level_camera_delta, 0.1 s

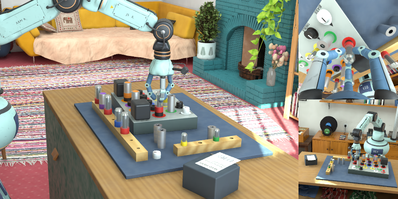R 48 513 1620, -2 100 2, -80 -1 -60, 22, tips 0 -16 145, 17 10 145, -19 11 146. Base. Camera 646, 0 31 95, 100 -1 0

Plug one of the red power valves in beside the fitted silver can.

R500509500500500500485t500528482i466482474m535478471 B500500500
